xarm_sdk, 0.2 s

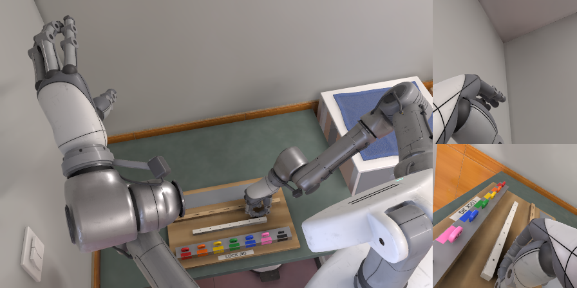R 507 -203 18, -10 7 -99, 56 83 0, 0, tips 19 46 123, 20 56 124, 7 49 68, -12 46 60. L 504 146 853, 77 -62 -17, -35 -19 -92, 104, tips 9 10 133, 25 -112 135, 6 -113 135, -11 -113 131. Base. Camera -7 313 1235, 52 -39 -76, -66 -75 -8
right.set_servo_cartesian([507.4, -203.3, 18.1, 180.0, -6.9, 146.0])
right.set_gripper_position(0)
right.move_thumb(18.9, 46.2, 123.0)
right.move_index(19.6, 56.4, 123.8)
right.move_middle(7.2, 48.7, 68.2)
right.move_ring(-11.6, 46.4, 60.3)
left.set_servo_cartesian([503.7, 145.9, 852.5, -100.4, -21.2, -125.3])
left.set_gripper_position(850)
left.move_thumb(8.8, 9.9, 133.1)
left.move_index(24.9, -112.4, 134.9)
left.move_middle(6.5, -112.6, 135.3)
left.move_ring(-11.3, -113.2, 131.3)
base.move(0.0, 0.0, 0.0)

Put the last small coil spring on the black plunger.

right.set_servo_cartesian([510.3, -205.2, 20.1, 180.0, -7.0, 146.0])
right.move_thumb(21.8, 65.8, 112.6)
right.move_index(23.6, 38.4, 112.4)
right.move_middle(7.2, 48.7, 68.5)
right.move_ring(-11.1, 46.4, 60.8)
left.set_servo_cartesian([503.8, 145.9, 852.5, -100.4, -21.2, -125.3])
